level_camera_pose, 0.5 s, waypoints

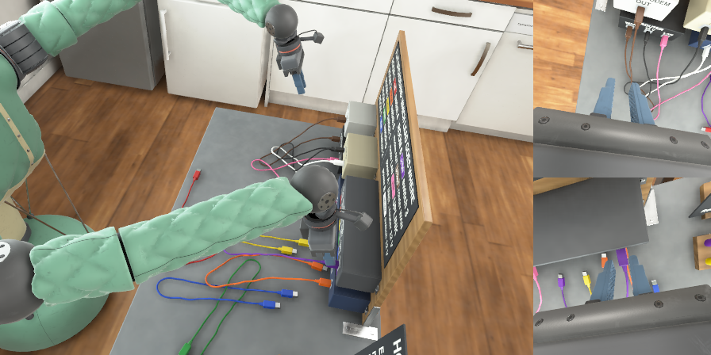R 198 738 484, 33 94 -4, -16 1 -99, 22. L 161 689 1041, 39 92 -7, -17 0 -99, 22. Camera 902, 6 72 69, 100 -8 0
R549685371533594496484501401022 L540672510539592493483500401022

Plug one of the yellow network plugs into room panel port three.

R541692392532595495484501401022
